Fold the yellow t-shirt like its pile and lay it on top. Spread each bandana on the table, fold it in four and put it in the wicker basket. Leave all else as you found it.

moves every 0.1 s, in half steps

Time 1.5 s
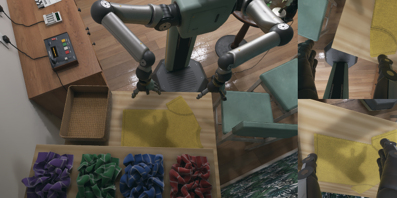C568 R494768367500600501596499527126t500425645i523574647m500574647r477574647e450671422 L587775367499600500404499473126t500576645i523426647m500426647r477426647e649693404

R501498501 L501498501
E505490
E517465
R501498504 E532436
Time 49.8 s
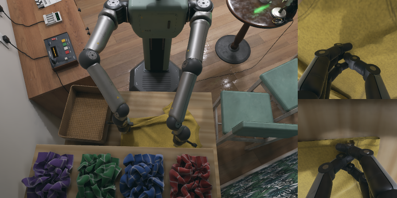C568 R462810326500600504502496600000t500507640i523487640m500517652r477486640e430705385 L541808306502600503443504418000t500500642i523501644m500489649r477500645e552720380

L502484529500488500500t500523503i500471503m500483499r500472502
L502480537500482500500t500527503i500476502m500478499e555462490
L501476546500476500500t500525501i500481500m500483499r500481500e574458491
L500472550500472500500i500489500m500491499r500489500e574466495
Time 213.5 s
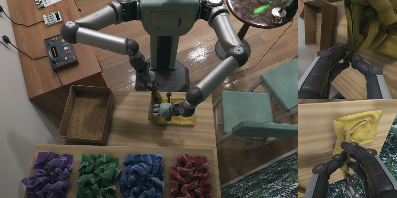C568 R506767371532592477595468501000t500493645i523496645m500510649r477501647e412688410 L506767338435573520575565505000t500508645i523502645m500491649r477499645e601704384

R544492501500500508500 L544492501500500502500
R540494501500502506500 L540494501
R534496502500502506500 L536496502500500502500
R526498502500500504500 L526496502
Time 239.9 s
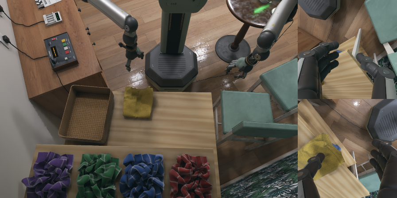C568 R475777422500600500552500585097t500442645i523557647m500557647r477557647e423686471 L625776401474596505572523434036t500528645i523474646m500474647r477474646e676690462

hold
hold
hold
hold
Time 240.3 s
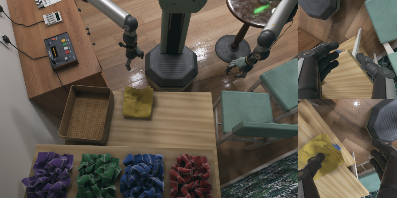C568 R475776423500600500552500585097t500442645i523557647m500557647r477557647e423686472 L625776401474596505572523434036t500528645i523474646m500474647r477474646e676690463

hold
hold
hold
R500498504500500498500t500502500i500498500m500498500r500498500
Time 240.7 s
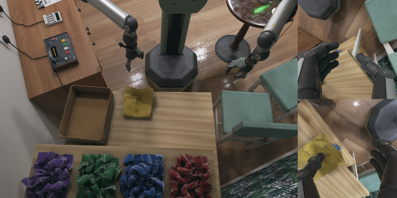C568 R475776423500600500552500585097t500442645i523557647m500557647r477557647e423686471 L625776401474596505572523434036t500528645i523474646m500474647r477474646e676690462

R500500502500498496500t500504500i500495500m500495500r500495500
R500502500500496494500
R500502502500496492500t500504500i500496500m500496500r500496500
R498504502500496490500
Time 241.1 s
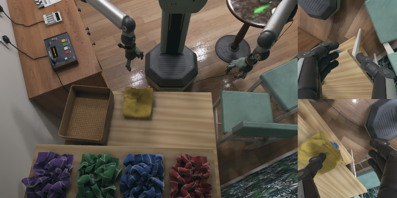C568 R475777422505600500550497587089t500445645i523552647m500552647r477552647e421688473 L625776401474596505572523434036t500528645i523474646m500474647r477474646e676690462

R498504502502496488500t500501500i500499500m500499500r500500499
R500504502502496486500t500501500i500498500m500498500r500498500
R500504500502494486500t500499500i500499500m500499500r500499500
R500506500502494484500
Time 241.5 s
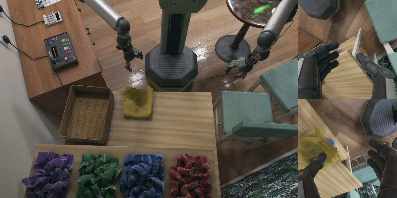C568 R475778422514599502547492588087t500446645i523551647m500551647r477551646e418691476 L625776401474596505572523434036t500528645i523474646m500474647r477474646e676690462

R500508500504494480500t500502500
R498508500504496478500t500502500
R498508500504496478500
R500506500504496478500
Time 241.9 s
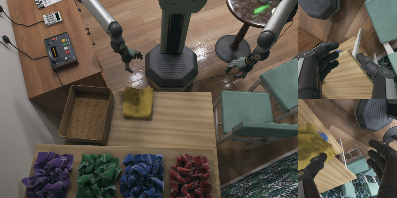C568 R475780422531595506540481589086t500447645i523551647m500551647r477551646e415696480 L625776401474596505572523434036t500528645i523474646m500474647r477474646e676690462

R500506500504498478500
R500508500504498478500
R500508500504498478500
R500508500506500478500
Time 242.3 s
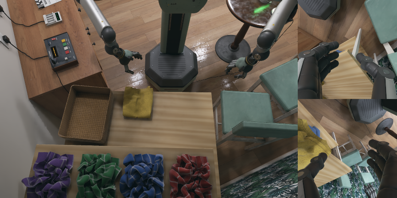C568 R476782422547588509535472589086t500447645i523551647m500551647r477551646e413701483 L625776401474596505572523434036t500528645i523474646m500474647r477474646e676690462

R500508500506500476500
R498508502506500476500
R498508500506502476500
R500508500506504476500
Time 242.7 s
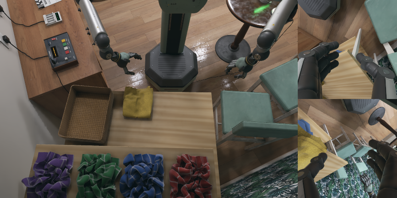C568 R476784421562577513530461587086t500447645i523551647m500551647r477551646e411704484 L625776401474596505572523434036t500528645i523474646m500474647r477474646e676690462

R500508500506504476500
R500508500506504476500
R500508502506504476500
R500510502508506476500
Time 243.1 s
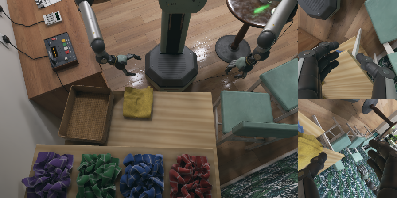C568 R476786421574566514525453585086t500447645i523551647m500551647r477551646e411708485 L625776401474596505572523434036t500528645i523474646m500474647r477474646e676690462

R500510500508508476500
R500508500508508476500
R500508502508508476500
R502508502508510476500
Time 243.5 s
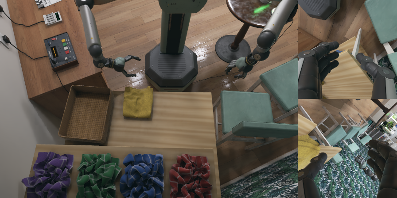C568 R476788421587548512520443579086t500447645i523551647m500551647r477551646e411713485 L625776401474596505572523434036t500528645i523474646m500474647r477474646e676690462

R502508500508510476500
R500510502510510478500
R500510502510512478500
R500508502508514478500
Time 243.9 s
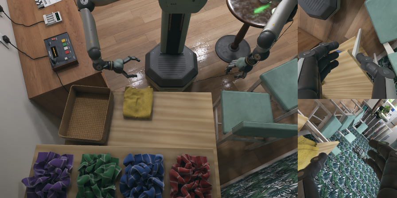C568 R476790421594534508516435574086t500447645i523551647m500551647r477551646e410719487 L625776401474596505572523434036t500528645i523474646m500474647r477474646e676690462

R500508502510514476500
R502508502510514476500
R502510502510516478500
R502510502510516480500
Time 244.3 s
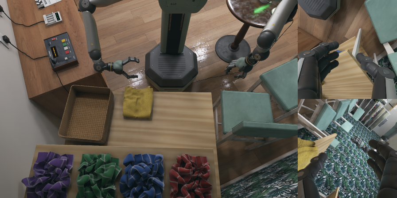C568 R477792421599515498512426567086t500447645i523551647m500551647r477551646e409726491 L624776401474596505572523434036t500528645i523474646m500474647r477474646e676690462

R502508502510516480500
R502508502510518478500
R502508502510520478500
R502510502510520480500
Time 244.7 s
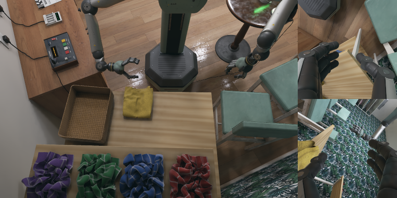C568 R477794420599500485508420559086t500447645i523551647m500551647r477551646e409735497 L624776401474596505572523434036t500528645i523474646m500474647r477474646e676690462

R504508502510520480500
R506518508516520480500
R504534514520518480500
R488496490498500500500 L490498496
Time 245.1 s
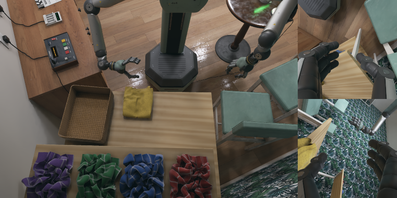C568 R478792420598493479507419558086t500447645i523551647m500551647r477551646e410740500 L626776401474596505572523434036t500528645i523474646m500474647r477474646e676690462

hold
R488498490498502500500
hold
hold
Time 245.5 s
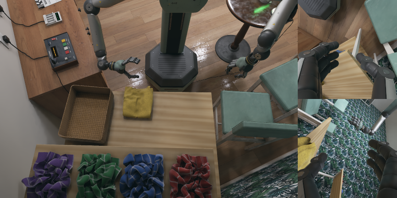C568 R478792420598493479507419559086t500447645i523551647m500551647r477551646e410740500 L625776401474596505572523434036t500528645i523474646m500474647r477474646e676690462

R498498500500500500500
R502492502
R508488504
R510486506
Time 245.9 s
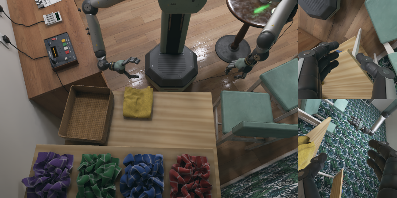C568 R478791419598493479507419559086t500447645i523551647m500551647r477551646e409738500 L624776400474597506572523435036t500528645i523474646m500474647r477474646e676690462

R506490508
hold
hold
hold
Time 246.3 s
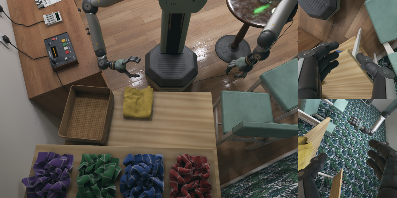C568 R479790420598493479507419559086t500447645i523551647m500551647r477551646e409737501 L624776401474596505572523434036t500528645i523474646m500474647r477474646e676690462

R514492504502504498500
R530486508504510496500
R546480511504516494500
R556476513508520492500
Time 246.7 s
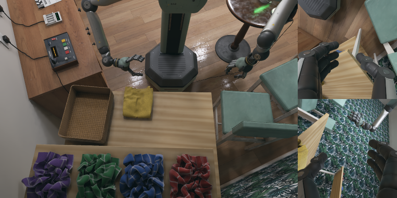C568 R486787421595490470509417555086t500447645i523551647m500551647r477551646e408736503 L624776401474596505572523434036t500528645i523474646m500474647r477474646e676690462

R558476513510526490500
R550482511510530490500
R530492510510530488500
R510500506512530488500
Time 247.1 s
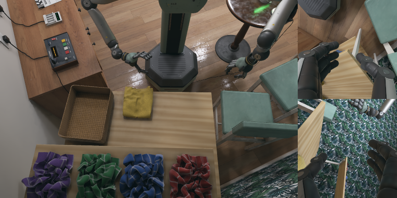C568 R495784422585486449513412546086t500447645i523551647m500551647r477551646e408735507 L625776401474596505572523434036t500528645i523474646m500474647r477474646e676690462

R502508504512532488500
R500512504510532488500
R500516504510530488500
R500520504512530488500
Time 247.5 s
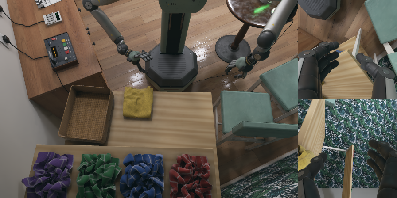C568 R495786422572485432515408536086t500447645i523551647m500551647r477551646e409739509 L624776401474596505572523434036t500528645i523474646m500474647r477474646e676690462

R498524504512532488500
R496524504510532488500
R496526504510530490500
R496526504512530488500
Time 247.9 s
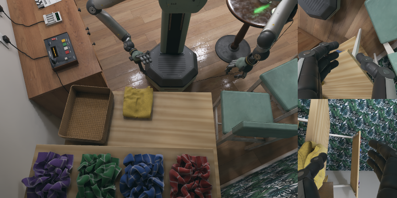C568 R493793422550486414514404523086t500447645i523551647m500551647r477551646e411748511 L624776401474596505572523434036t500528645i523474646m500474647r477474646e676690462

R494526502512532488500
R490526500510532490500
R484530496510532488500e528552500
R480534492512530488500
